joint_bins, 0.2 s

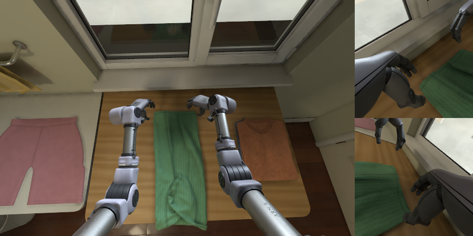R joints 24 -4 65 35 -65 -52, 574 -112 94, -2 18 -98, 68 72 12, 53, tips 15 13 124, 24 81 125, 5 81 125, -14 81 122, -35 82 110. L joints 16 -6 79 20 -60 -18, 564 138 113, -2 -26 -97, -95 30 -6, 58, tips 15 -10 124, 24 -83 126, 5 -83 125, -14 -83 122, -36 -83 110. Torso joints 661. Base. Camera 216 -2 909, 36 -1 -93, -4 -100 0

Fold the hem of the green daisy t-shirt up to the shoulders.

126 125 124 120 144 146 145 128 127 128 128 128 128 128 129 128 128 128 128 128 129 128 135 126 108 129 141 124 153 128 128 128 128 128 128 128 128 128 128 128 128 128 128 128 128 128 128 128
